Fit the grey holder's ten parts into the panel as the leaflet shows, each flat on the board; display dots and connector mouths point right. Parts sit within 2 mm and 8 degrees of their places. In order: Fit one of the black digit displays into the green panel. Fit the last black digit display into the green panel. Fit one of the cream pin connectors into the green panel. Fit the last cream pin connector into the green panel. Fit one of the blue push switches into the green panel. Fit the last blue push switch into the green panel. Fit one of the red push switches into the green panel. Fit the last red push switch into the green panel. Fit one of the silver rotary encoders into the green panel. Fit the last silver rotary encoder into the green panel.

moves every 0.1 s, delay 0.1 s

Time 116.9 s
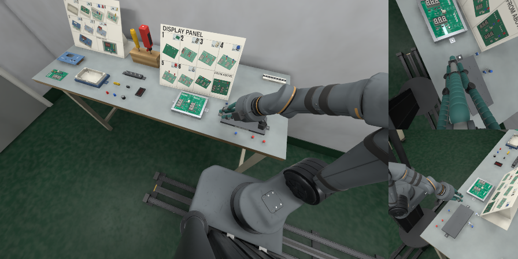C562 R532637347459581542513460591019e579538278

R474503514478523529500e495512530
R474505513476523529500e496514534
R474509514475521527500e495517539
R475514512476518524500
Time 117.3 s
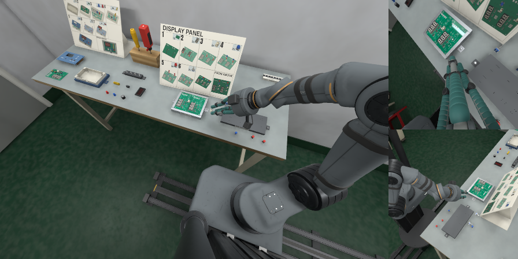C562 R520639353439573531551506586019e576544293

R480518510482513517500
R486518506489508510500
R492515502495504505500
R497511500
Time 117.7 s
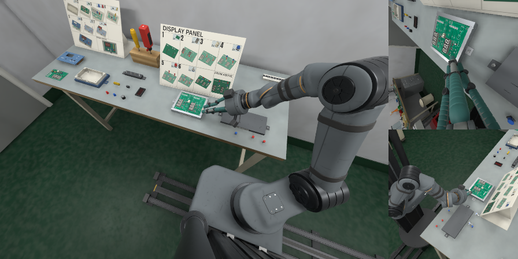C562 R513646357428565526560537571019e574552304

R500507499
hold
R499501499
hold
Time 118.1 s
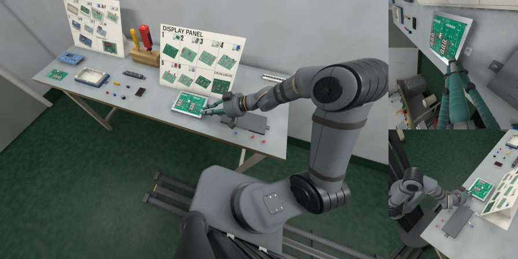C562 R512649357428564527560538570019e574553305

hold
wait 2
R500501500
R500503500
R500505501
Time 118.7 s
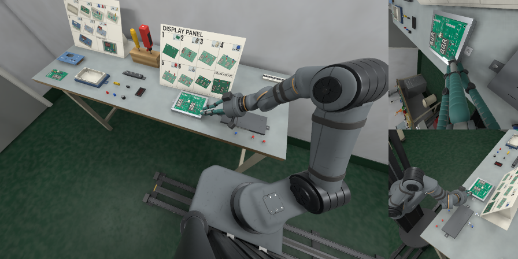C562 R512649357428564527560538570019e573553305

R500505501
R500503500
R500502499
R500502499
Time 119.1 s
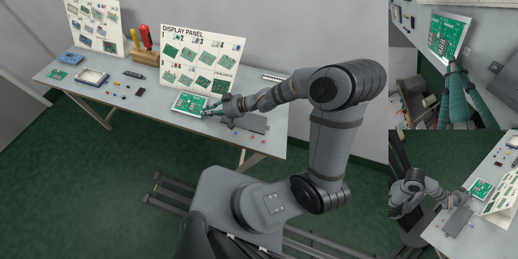C562 R512651357428564527560538571019e573554306

R500502500
R500502500
R500500500
hold
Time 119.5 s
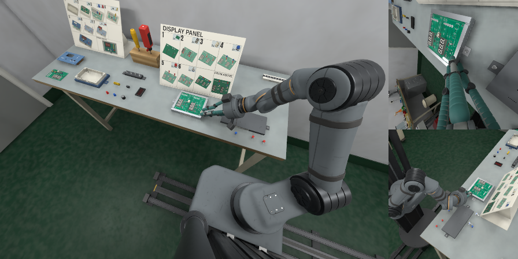C562 R512651357428564527560538571019e573554306

hold
hold
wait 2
R500500500500500500510
hold
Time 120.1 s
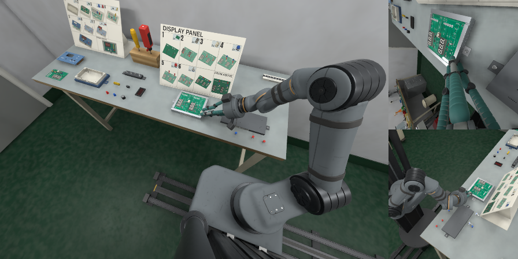C562 R512651357428564527560538570019e573554306

hold
hold
hold
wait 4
R500500500499500500494
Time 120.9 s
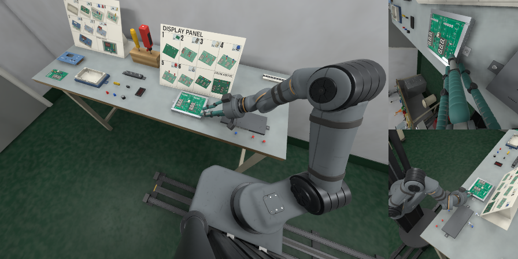C562 R512651357428564527560538570029e573554306

hold
R500500500500500500500
R500500500
hold
